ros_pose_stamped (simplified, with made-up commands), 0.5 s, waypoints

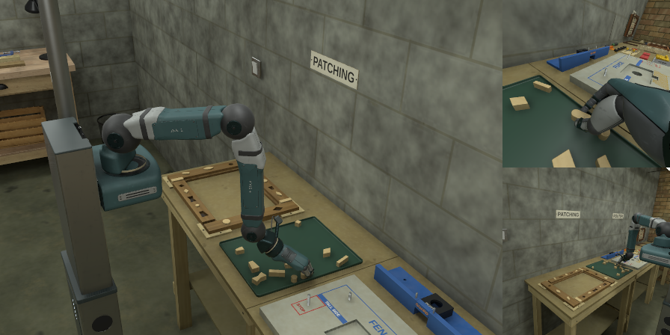R 523 -300 25, 53 16 -84, 30 -95 0, 5, tips 15 32 124, 16 61 126, 6 44 68. Base. Camera -255 -1377 1073, 42 78 -46, 88 -47 0
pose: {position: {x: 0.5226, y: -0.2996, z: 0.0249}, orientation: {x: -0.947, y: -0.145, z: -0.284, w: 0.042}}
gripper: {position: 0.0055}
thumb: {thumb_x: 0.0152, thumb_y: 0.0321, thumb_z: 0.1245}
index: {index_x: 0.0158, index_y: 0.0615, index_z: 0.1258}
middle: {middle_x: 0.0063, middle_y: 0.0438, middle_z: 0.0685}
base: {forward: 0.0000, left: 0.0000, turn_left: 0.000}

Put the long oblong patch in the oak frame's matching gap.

pose: {position: {x: 0.5242, y: -0.2987, z: 0.0252}, orientation: {x: -0.952, y: -0.248, z: -0.173, w: 0.045}}
gripper: {position: 0.0000}
thumb: {thumb_x: 0.0152, thumb_y: 0.0369, thumb_z: 0.1234}
index: {index_x: 0.0157, index_y: 0.0571, index_z: 0.1243}
middle: {middle_x: 0.0062, middle_y: 0.0437, middle_z: 0.0683}
base: {forward: 0.0000, left: 0.0000, turn_left: 0.001}
